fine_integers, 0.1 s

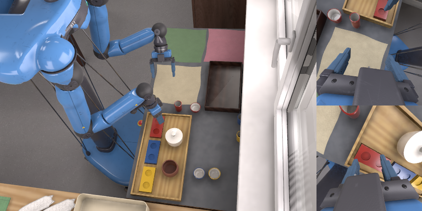R 317 -92 79, 11 -1 -99, 65 -76 8, 56. L 319 131 125, 7 -57 -82, -99 -12 0, 94. Base. Camera 649 -856 1479, -20 50 -84, 98 16 -14
31731,-9220,7941,28993,10782,1601,5587,31857,13068,12498,19929,-17698,6327,9400,0,0,0

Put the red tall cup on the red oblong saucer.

32440,-7369,7918,29795,8883,1795,5587,31865,13063,12496,19928,-17697,6328,9400,-5,6,1
